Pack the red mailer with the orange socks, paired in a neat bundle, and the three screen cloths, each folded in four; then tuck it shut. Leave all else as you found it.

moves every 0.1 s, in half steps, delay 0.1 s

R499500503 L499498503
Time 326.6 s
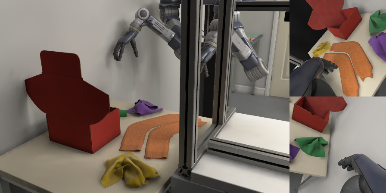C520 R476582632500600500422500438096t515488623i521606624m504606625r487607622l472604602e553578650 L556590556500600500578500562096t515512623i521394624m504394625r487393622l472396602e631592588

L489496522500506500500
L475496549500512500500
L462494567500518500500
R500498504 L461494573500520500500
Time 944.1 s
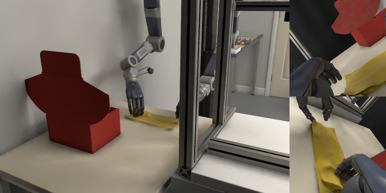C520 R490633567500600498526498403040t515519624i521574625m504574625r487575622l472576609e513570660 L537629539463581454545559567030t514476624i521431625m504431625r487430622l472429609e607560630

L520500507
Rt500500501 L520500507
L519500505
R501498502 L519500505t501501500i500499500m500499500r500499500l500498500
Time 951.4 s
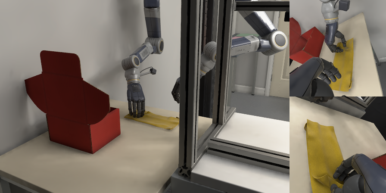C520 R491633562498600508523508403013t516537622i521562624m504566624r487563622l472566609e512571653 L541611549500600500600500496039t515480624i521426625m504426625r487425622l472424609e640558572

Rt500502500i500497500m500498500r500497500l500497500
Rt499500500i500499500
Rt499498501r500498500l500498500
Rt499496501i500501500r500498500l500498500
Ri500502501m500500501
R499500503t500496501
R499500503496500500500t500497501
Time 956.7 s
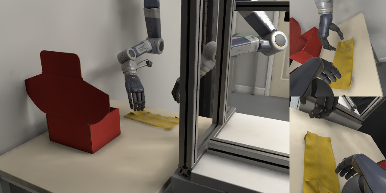C520 R491623560500600500533500405049t515515624i521579625m504579625r487579622l472581610e512571653 L541611549500600500600500496039t515480624i521426625m504426625r487425622l472424609e640558571

R504510500500508500500t500504500i500495500r500495500l500497500
R504510500503508501500t500502500m500496500l500497500
R504510500503508501500t500503500i500495500m500496500r500495500
R504510500500508500500t500503500m500496500r500497500l500497500
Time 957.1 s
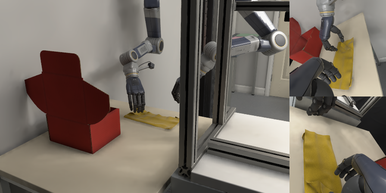C520 R491626560499600501527502404039t515520624i521574625m504575625r487573622l472576610e511571654 L541611549500600500600500496039t515480624i521426625m504426625r487425622l472424609e640558571

R503512501500508500500t500503500i500496500m500496500r500495500l501497500
R503510501501508502500t500504500i500496500m500496500r500497500l501496500
R504508500501508502500t500504500m500496500r500497500l500496500
R503508501t499500500i501500500m500501500l500496500
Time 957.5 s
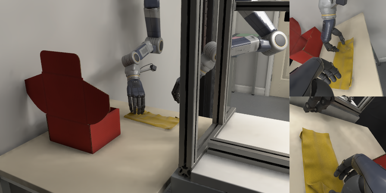C520 R492628560499600502521502402029t515524624i521568625m504569625r487568622l473572610e511571655 L541611549500600500600500496039t515480624i521426625m504426625r487425622l472424609e640558571

R500508500500502500500t500504499i500498499m500499500
R500508500t500502500i500498500m500497500r500499500
R501508502t500503500i500499500m500499500r500499500l500498500
R501508502i500499501m500498501r500499500
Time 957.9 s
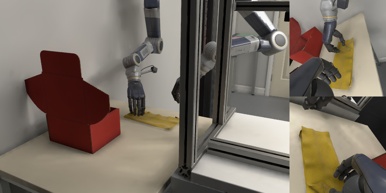C520 R492630559499600503519503402024t515527624i521566625m504567625r487567622l473569610e511571655 L541611549500600500600500496039t515480624i521426625m504426625r487425622l472424609e640558571

R501508502t500502500m500499500r500498500
R501508502t501506498i500497499m500498499
R499506503t500501500i500498500m500499500r500499500
R499504503t500504499i500497499m500499500
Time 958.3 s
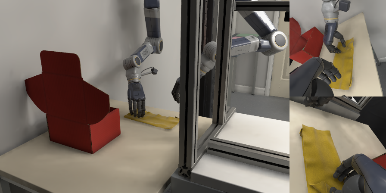C520 R492632560499600502519503402018t516531623i521564625m504566625r487565622l472567610e511571655 L541611549500600500600500496039t515480624i521426625m504426625r487425622l472424609e640558571

Rt500498501i500501500m500501500r500496500l500495499
Rt500503500i500498500m500499500r500495500
Rt500507498i500496499m500498499l500496500
Rt501509498
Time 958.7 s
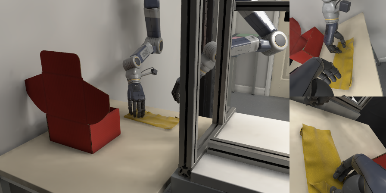C520 R492632560499600502519503402017t515532624i521563625m504565625r487561622l472563609e511571655 L541611549500600500600500496039t515480624i521426625m504426625r487425622l472424609e640558571

Rt500495501i500503500m500500501r500505500l500504500
Rt499492502r500505500
Rt499492502i500504501
hold
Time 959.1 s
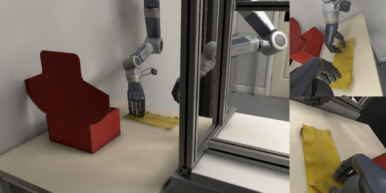C520 R492632560499600502519503402018t515531624i521564625m504565626r487564622l472566609e511571655 L541611549500600500600500496039t515480624i521426625m504426625r487425622l472424609e640558571

hold
R500502500
R500504500
R501504502
hold
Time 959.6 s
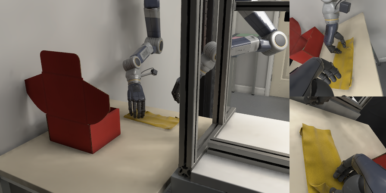C520 R492633559499600502519502402020t515529624i521564625m504565626r487565622l472567609e511571655 L541611549500600500600500496039t515480624i521426625m504426625r487425622l472424609e640558571

hold
R499504503t500498500i500502500m500502499r500502500l500502500
R500504504t500497500
R499504507t500495500i500504500m500504500r500504500l500504500
R500504509t500494500
R499502510499500498500t500491500i500505500m500504500r500504500l500505500
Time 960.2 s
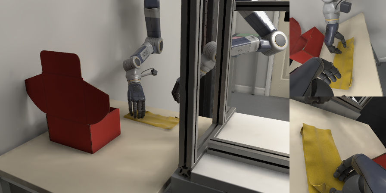C520 R492633560499600502519502402024t515528624i521567625m504567625r487568622l472570609e511571655 L541611549500600500600500496039t515480624i521426625m504426625r487425622l472424609e640558571

R499502510t500490501i500505501m500504501r500503500
R499502510497500499500t501490501i500507501m500506501r500504500l500504500
R499502510t501490501i500507501m500506501r500504500l500503500
R499504510t501491500i500508500m500507500r500504500l500504500
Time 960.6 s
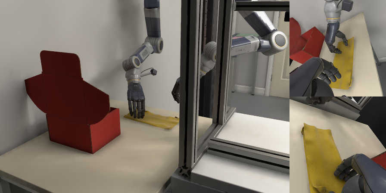C520 R492633561500600501519501402037t515520624i521572626m504572625r487572622l472575609e511571657 L541611549500600500600500496039t515480624i521426625m504426625r487425622l472424609e640558571

R499504507497500499500t500493500i500508500m500507500r500504500l500504500
R499504507m500506500
hold
Rt500504500i500498500m500499500r500495500l500495500
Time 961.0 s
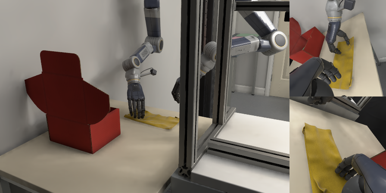C520 R492633562500600500519500402050t515514624i521580626m504579625r487577622l472579609e511570658 L541611549500600500600500496039t515480624i521426625m504426625r487425622l472424609e640558571

Rt500510499i500494499m500496499
Rt501514498i500492499m500495499
hold
Rt500507499i500496500m500497500r500499500l500499500
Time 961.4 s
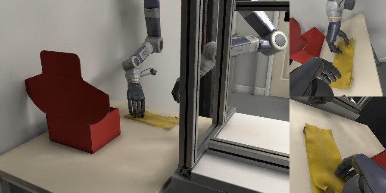C520 R492633562500600500519500402035t516524623i521574625m504575624r487572622l472574609e511570658 L541611549500600500600500496039t515480624i521426625m504426625r487425622l472424609e640558571

Rt500501500r500498500l500498500
Rt499498501m500498501r500497500l500497500
Rr500497500l501497500
R500502504t500497501
R499502507t500496501i500502500m500501500r500502500l500501500
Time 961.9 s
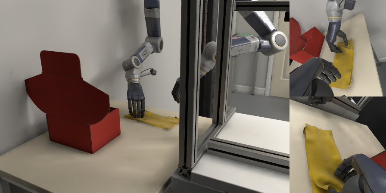C520 R492633562500600499519499402031t515526623i521571625m504572625r487568622l472571609e511570658 L541611549500600500600500496039t515480624i521426625m504426625r487425622l472424609e640558571

R499502510t500494501i500503500m500503500r500506500l500506500
R499502510t500487501i500509500m500509500r500512500l500510500
R499502510t500492501i500504501m500504501r500507500l500507500
R499502510t500486500i500508500m500510500r500510500l500510500
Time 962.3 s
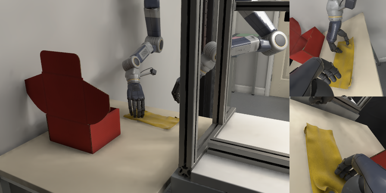C520 R492633563500600500519500402044t515519624i521577625m504578625r487577622l473578609e511570659 L541611549500600500600500496039t515480624i521426625m504426625r487425622l472424609e640558571

Rt500492500i500502500m500505500r500503500l500504500
R500504509t500486500i500507500m500510500r500508500l501506500
R499502510t500491500i500503500m500506500r500502500l500502500
R499502510t500486499i500507500m500510500r500507500l501504500
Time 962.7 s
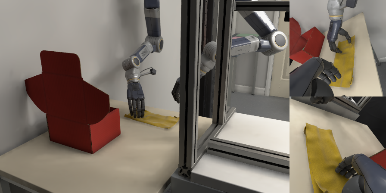C520 R491633564500600500519500402060t515509624i521583625m504585625r487584622l473586609e511570660 L541611549500600500600500496039t515480624i521426625m504426625r487425622l472424609e640558571

R499504510i500504500r500504500l500504499
Rt500489499i500506500m500509500r500506500l500506499
R499502507m500507500
R499502507r500503499
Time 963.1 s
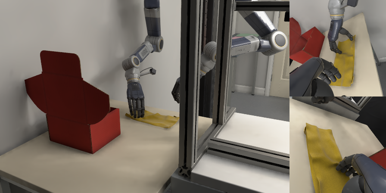C520 R491633565500600500519500402077t515499624i521589625m504593625r487590622l473591608e512570661 L541611549500600500600500496039t515480624i521426625m504426625r487425622l472424609e640558571

Rt501499500i500499500m500502500r500499500l500499501
Rt501508501i500496500m500497500r500495500l500496501
Rt501514501i500494500m500495500
Rt501515501i500494500m500495500
